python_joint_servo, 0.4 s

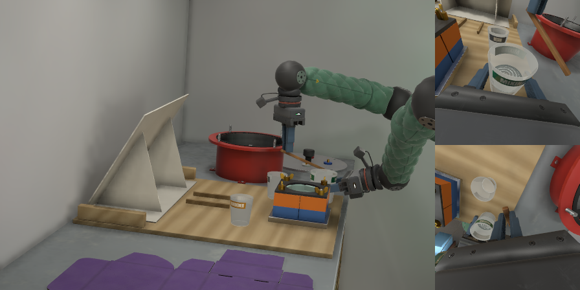R joints 121 73 -106 103 -76 102 20, 682 -534 147, -4 2 -100, 19 -98 -3, 11. L joints 116 -15 -112 106 31 -72 -60, 600 -449 51, 82 -47 -32, -50 -87 0, 68. Torso joints 458. Base. Camera 1301 1446 576, -20 -96 -21, -98 19 7
right.servo_j([2.115, 1.269, -1.854, 1.803, -1.329, 1.787, 0.345])
right.gripper.move(0.011)
left.servo_j([2.033, -0.264, -1.952, 1.850, 0.536, -1.258, -1.055])
left.gripper.move(0.068)
torso.move(0.458)
base.move(0.000, 0.000, 0.000)

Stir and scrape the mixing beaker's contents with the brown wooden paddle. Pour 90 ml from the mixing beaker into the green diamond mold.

right.servo_j([2.123, 1.376, -1.754, 1.915, -1.344, 1.608, -0.014])
right.gripper.move(0.000)
left.servo_j([2.032, -0.265, -1.953, 1.849, 0.538, -1.256, -1.057])
left.gripper.move(0.064)
